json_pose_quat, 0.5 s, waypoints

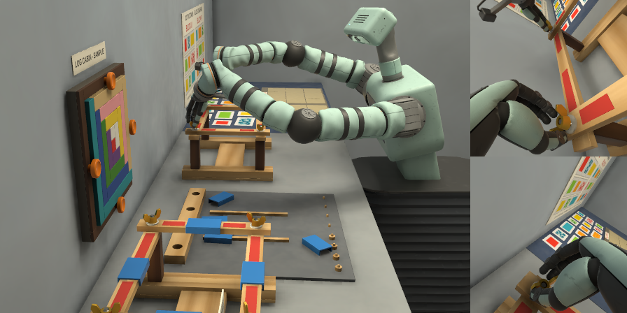R 718 -139 184, 33 0 -94, 14 -99 5, 21, tips 12 22 105, 18 55 105, 3 57 106. L 715 161 183, 29 0 -96, -38 92 -12, 21, tips 13 -23 104, 17 -56 105, 3 -56 105. Base. Camera 486 1716 625, 6 -94 -33, -100 -6 0
{"right": {"position": [0.718, -0.139, 0.184], "rotation": [0.011, 0.983, 0.073, 0.167], "gripper": 0.021, "thumb": [0.012, 0.022, 0.105], "index": [0.018, 0.055, 0.105], "middle": [0.003, 0.057, 0.106]}, "left": {"position": [0.715, 0.161, 0.183], "rotation": [0.144, -0.203, 0.968, -0.031], "gripper": 0.021, "thumb": [0.013, -0.023, 0.104], "index": [0.017, -0.056, 0.105], "middle": [0.003, -0.056, 0.105]}, "base": [0.000, 0.000, 0.000]}

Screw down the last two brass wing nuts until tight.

{"right": {"position": [0.719, -0.141, 0.184], "rotation": [-0.009, 0.982, -0.042, 0.185], "gripper": 0.020, "thumb": [0.013, 0.022, 0.105], "index": [0.018, 0.056, 0.105], "middle": [0.003, 0.055, 0.105]}, "left": {"position": [0.716, 0.158, 0.183], "rotation": [0.189, 0.124, 0.974, 0.022], "thumb": [0.012, -0.023, 0.105]}}
